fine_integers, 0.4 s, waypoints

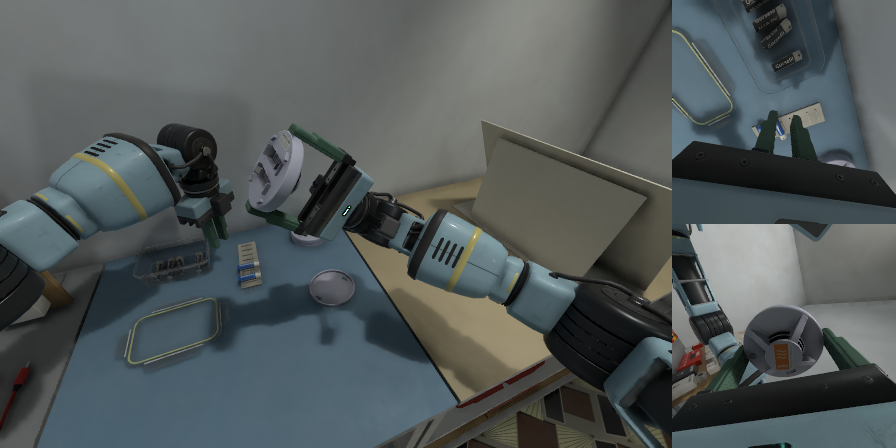R 514 73 320, -32 72 61, 26 -55 79, 99. L 664 260 85, -1 1 -100, 96 -29 -1, 20. Base. Camera 212 0 472, 79 0 -61, 0 -100 0
51361,7311,31988,2486,-12096,-24627,9884,66436,26009,8518,-25139,-18663,16,1964,0,0,0

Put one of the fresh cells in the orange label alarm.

51353,7323,32007,2484,-12094,-24629,8887,65513,22412,8410,-20437,-23709,40,1964,-4,-3,1
